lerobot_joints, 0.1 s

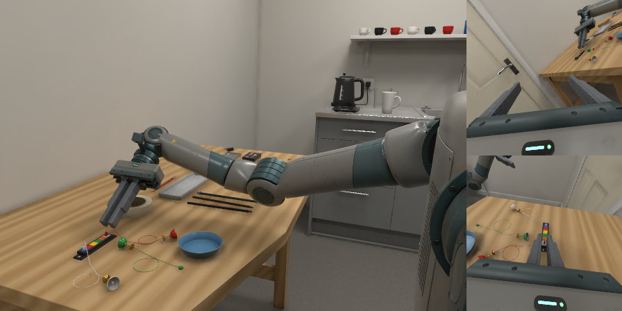R joints 63 14 -24 50 -96 97 -73, 770 -82 46, -8 81 -57, 100 9 0, 13. L joints 2 22 31 132 73 -64 128, 565 345 116, 87 -48 -7, -46 -77 -43, 128. Torso joints 568. Camera 173 477 409, 43 -87 -25, -90 -44 1
{"right_j1.pos": 63.3, "right_j2.pos": 13.6, "right_j3.pos": -23.6, "right_j4.pos": 49.7, "right_j5.pos": -96.0, "right_j6.pos": 97.3, "right_j7.pos": -73.3, "right_grip.pos": 10, "left_j1.pos": 1.8, "left_j2.pos": 21.7, "left_j3.pos": 30.8, "left_j4.pos": 131.7, "left_j5.pos": 73.0, "left_j6.pos": -64.4, "left_j7.pos": 128.2, "left_grip.pos": 100, "t1.pos": 568.2}

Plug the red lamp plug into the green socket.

{"right_j1.pos": 63.6, "right_j2.pos": 13.0, "right_j3.pos": -23.9, "right_j4.pos": 47.5, "right_j5.pos": -96.0, "right_j6.pos": 97.1, "right_j7.pos": -74.9, "right_grip.pos": 10, "left_j1.pos": 1.7, "left_j2.pos": 21.7, "left_j3.pos": 30.8, "left_j4.pos": 131.7, "left_j5.pos": 73.0, "left_j6.pos": -64.4, "left_j7.pos": 128.1, "left_grip.pos": 100, "t1.pos": 568.2}
